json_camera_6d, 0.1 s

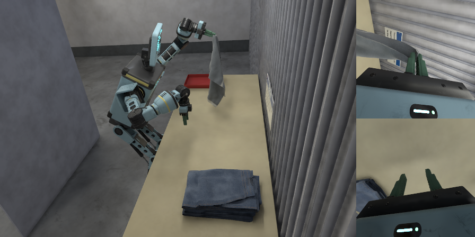R 51 14 1673, 11 84 53, 19 -54 82, 50. L 244 -577 1801, 93 36 -4, 26 -75 -61, 6. Base. Camera 1127, -10 -84 -54
{"right": {"position": [0.051, 0.014, 1.673], "rotation": [-0.976, -0.006, 0.219, 0.187, -0.545, 0.817], "gripper": 0.050}, "left": {"position": [0.244, -0.577, 1.801], "rotation": [0.243, -0.557, 0.794, 0.263, -0.750, -0.607], "gripper": 0.006}, "base": [0.000, 0.000, 0.000]}

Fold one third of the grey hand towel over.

{"right": {"position": [0.050, 0.014, 1.672], "rotation": [-0.976, -0.006, 0.219, 0.187, -0.545, 0.817], "gripper": 0.050}, "left": {"position": [0.243, -0.577, 1.801], "rotation": [0.243, -0.557, 0.794, 0.262, -0.751, -0.607], "gripper": 0.007}, "base": [0.000, 0.000, 0.000]}
